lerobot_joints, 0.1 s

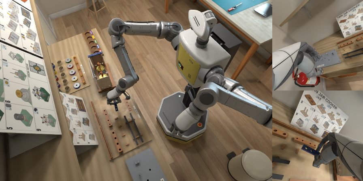R joints 104 41 -112 117 55 -68 125, 642 -55 975, 0 0 -100, 96 -26 0, 4, tips 17 36 122, 21 64 123, 7 48 68, -11 47 60. L joints 47 115 -8 144 100 -82 75, 426 362 1254, 0 0 -100, -96 -26 0, 35, tips 14 -25 134, 26 -77 136, 7 -77 135, -11 -43 71. Torso joints 725. Base. Camera 659 554 2061, -15 -50 -85, -90 42 -8
{"right_j1.pos": 103.8, "right_j2.pos": 41.0, "right_j3.pos": -112.4, "right_j4.pos": 116.8, "right_j5.pos": 55.3, "right_j6.pos": -68.5, "right_j7.pos": 125.1, "right_grip.pos": 4, "right_thumb_x.pos": 17.3, "right_thumb_y.pos": 36.1, "right_thumb_z.pos": 121.9, "right_index_x.pos": 20.6, "right_index_y.pos": 63.8, "right_index_z.pos": 123.1, "right_middle_x.pos": 7.1, "right_middle_y.pos": 48.3, "right_middle_z.pos": 67.6, "right_ring_x.pos": -10.7, "right_ring_y.pos": 47.1, "right_ring_z.pos": 60.2, "left_j1.pos": 46.6, "left_j2.pos": 114.7, "left_j3.pos": -7.9, "left_j4.pos": 144.2, "left_j5.pos": 99.7, "left_j6.pos": -81.8, "left_j7.pos": 75.0, "left_grip.pos": 34, "left_thumb_x.pos": 14.4, "left_thumb_y.pos": -25.1, "left_thumb_z.pos": 134.3, "left_index_x.pos": 25.8, "left_index_y.pos": -76.8, "left_index_z.pos": 135.7, "left_middle_x.pos": 7.3, "left_middle_y.pos": -76.7, "left_middle_z.pos": 135.2, "left_ring_x.pos": -10.7, "left_ring_y.pos": -43.4, "left_ring_z.pos": 71.2, "t1.pos": 725.3, "forward.pos": 0.0, "left.pos": 0.0, "turn_left.pos": 0.0}

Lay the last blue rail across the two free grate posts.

{"right_j1.pos": 109.3, "right_j2.pos": 44.0, "right_j3.pos": -110.3, "right_j4.pos": 118.2, "right_j5.pos": 64.4, "right_j6.pos": -72.0, "right_j7.pos": 125.1, "right_grip.pos": 0, "right_thumb_x.pos": 21.3, "right_thumb_y.pos": 59.1, "right_thumb_z.pos": 111.9, "right_index_x.pos": 22.8, "right_index_y.pos": 42.0, "right_index_z.pos": 110.3, "right_middle_x.pos": 7.1, "right_middle_y.pos": 48.4, "right_middle_z.pos": 67.5, "right_ring_x.pos": -10.7, "right_ring_y.pos": 47.2, "right_ring_z.pos": 60.2, "left_j1.pos": 46.5, "left_j2.pos": 114.6, "left_j3.pos": -7.7, "left_j4.pos": 144.1, "left_j5.pos": 99.6, "left_j6.pos": -82.0, "left_j7.pos": 75.0, "left_grip.pos": 34, "left_thumb_x.pos": 13.8, "left_thumb_y.pos": -25.1, "left_thumb_z.pos": 134.3, "left_index_x.pos": 25.8, "left_index_y.pos": -75.9, "left_index_z.pos": 135.6, "left_middle_x.pos": 7.3, "left_middle_y.pos": -76.8, "left_middle_z.pos": 135.1, "left_ring_x.pos": -10.6, "left_ring_y.pos": -43.4, "left_ring_z.pos": 71.3, "t1.pos": 725.2, "forward.pos": -0.1, "left.pos": 0.1, "turn_left.pos": 0.0}
